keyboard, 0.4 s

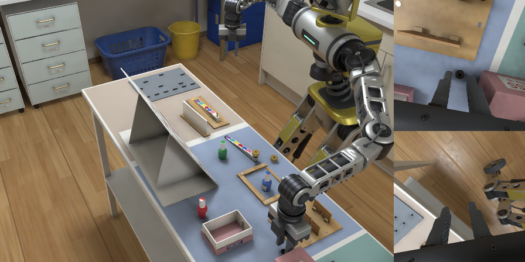R 140 823 1630, 0 100 0, 100 0 -3, 30. L 227 926 708, 0 100 0, 49 0 -87, 25. Base. Camera 950, 0 61 80, 100 1 0

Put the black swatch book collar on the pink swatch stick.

L> f13
